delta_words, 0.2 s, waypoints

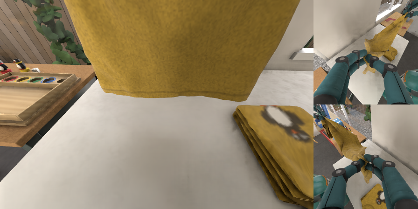R 194 -239 224, -64 60 48, 66 10 75, 0, tips 0 -10 146, 12 4 147, -12 4 146. L -163 -246 242, 69 59 41, 57 -9 -82, 0, tips 0 7 146, 12 -5 147, -12 -5 147. Base. Head 3 42. Camera 262, 0 67 74, 100 0 0

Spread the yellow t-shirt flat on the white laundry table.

R up 6 near 2 tipaway 0t500526485i500478488m500481490 L up 6 near 2 tipaway 1 open 1t500473484i500522488m500521489
